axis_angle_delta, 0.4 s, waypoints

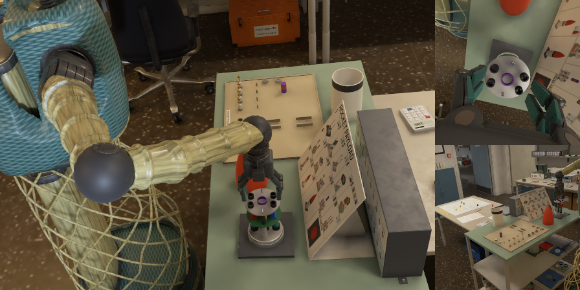R 547 -439 207, -1 0 -100, 98 -21 -1, 86. Base. Camera 419 -1478 1349, 2 74 -67, 98 -14 -13

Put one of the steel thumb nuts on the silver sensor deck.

position: 1.5 5.2 4.0; rotation: 0.02 -0.14 -0.99 1.6; gripper: 3.8
base: 0.0 0.0 0.0
